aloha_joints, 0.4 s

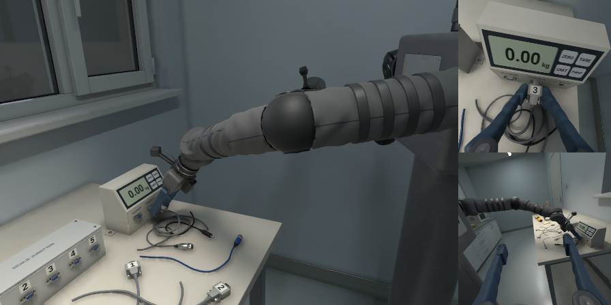R joints -16 39 33 131 -83 87 -75, 356 -243 1090, 32 94 -10, 94 -33 -3, 124. L joints 84 12 -110 65 -130 50 42, 754 13 848, 57 -17 -81, -29 -96 0, 30. Camera 436 782 1290, 13 -94 -33, -99 -13 -3
[1.471, 0.201, -1.917, 1.127, -2.277, 0.866, 0.730, 0.24, -0.281, 0.675, 0.579, 2.289, -1.443, 1.517, -1.303, 1.00]

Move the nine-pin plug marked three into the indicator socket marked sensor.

[1.550, 0.273, -1.917, 1.277, -2.284, 0.938, 0.752, 0.00, -0.281, 0.674, 0.580, 2.289, -1.444, 1.517, -1.302, 1.00]
